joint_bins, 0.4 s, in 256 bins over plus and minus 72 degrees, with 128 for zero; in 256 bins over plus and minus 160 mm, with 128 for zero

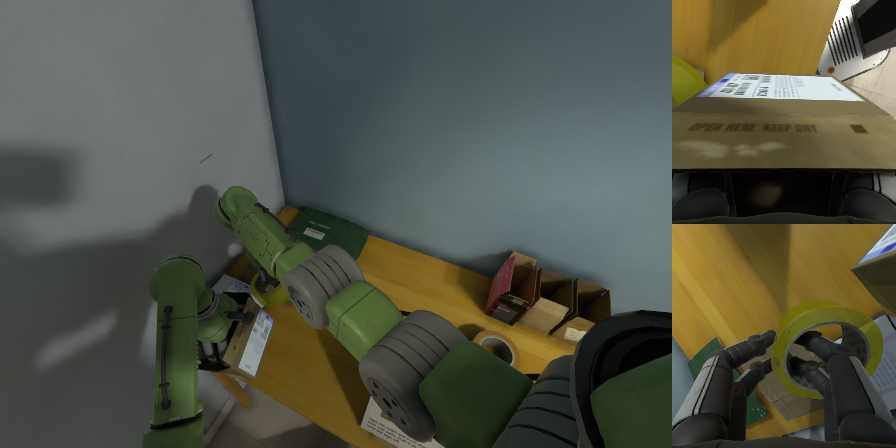R joints -26 51 17 17 126 124 58, 591 -2 146, -13 -28 -95, -26 93 -24, 10, tips 18 -14 146, 18 12 145, -18 13 145, -18 -13 146. L joints -5 -18 56 77 74 -153 48, 446 129 149, -3 -15 -99, -90 43 -4, 106, tips 19 59 150, 18 -63 151, -18 -64 151, -18 58 152. Torso joints 742. Base. Camera 111 -18 839, 66 -17 -73, -25 -97 0

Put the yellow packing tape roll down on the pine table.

142 90 165 139 133 123 80 0 128 128 128 128 128 128 128 128 128 128 128 128 134 127 129 126 136 132 127 255 127 129 127 128 128 128 128 128 128 128 128 128 128 128 128 128
